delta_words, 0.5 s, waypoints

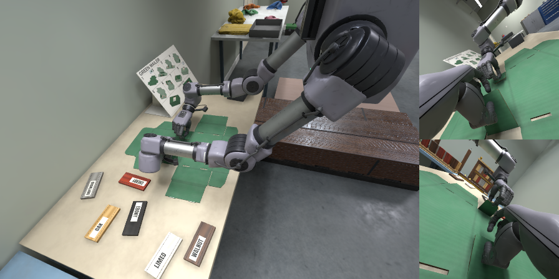R -187 698 762, -17 92 -36, -39 -40 -83, 11, tips 15 28 108, 23 65 109, 5 44 74, -11 40 66, -27 38 60. L -221 664 640, 3 91 41, -6 41 -91, 10, tips 16 -29 108, 23 -65 109, 5 -44 74, -11 -40 66, -27 -38 60. Base. Camera 714, -5 68 73, 100 7 0

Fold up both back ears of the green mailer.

R down 3 tipaway 0 open 4t498497502i500500500m500500500r500500499l500500500 L right 9 down 32 away 29 cw 1 open 1t499501500i500500500m500500500r500500500l500500499 B500500500
